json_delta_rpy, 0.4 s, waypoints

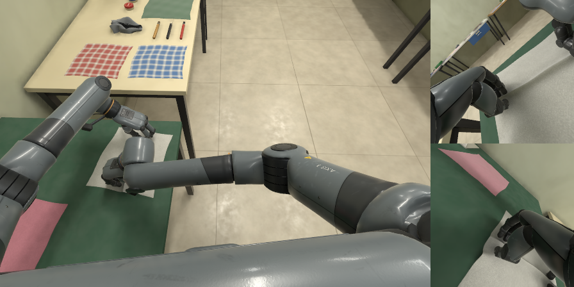R 392 268 16, 1 2 -100, 19 98 2, 20, tips 17 28 122, 25 63 123, 6 64 123, -13 40 65. L 570 224 15, 0 -3 -100, 19 98 -3, 11, tips 18 -36 121, 25 -62 123, 6 -65 123, -13 -40 60. Base. Head -6 58. Camera 117 -9 660, 52 -5 -85, -10 -100 0

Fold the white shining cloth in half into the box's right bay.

{"right": {"position": {"x": 1.0, "y": 1.8, "z": -4.0}, "rotation": {"roll": 0.4, "pitch": 0.0, "yaw": 0.0}, "grip": 0.31, "thumb": {"thumb_x": -0.3, "thumb_y": -6.2, "thumb_z": 1.4}, "index": {"index_x": 0.6, "index_y": 7.2, "index_z": 2.4}, "middle": {"middle_x": 0.0, "middle_y": 6.1, "middle_z": 2.0}, "ring": {"ring_x": 0.0, "ring_y": 0.0, "ring_z": 1.4}}, "left": {"position": {"x": 0.8, "y": 0.9, "z": -1.7}, "rotation": {"roll": -0.1, "pitch": 0.1, "yaw": 0.0}, "grip": 0.18, "thumb": {"thumb_x": -0.7, "thumb_y": 5.2, "thumb_z": 2.1}, "index": {"index_x": 0.0, "index_y": -2.0, "index_z": 1.0}, "middle": {"middle_x": 0.0, "middle_y": -0.6, "middle_z": 0.4}, "ring": {"ring_x": 0.0, "ring_y": -1.0, "ring_z": 0.2}}, "head": {"pan": 0.2, "tilt": 0.0}}
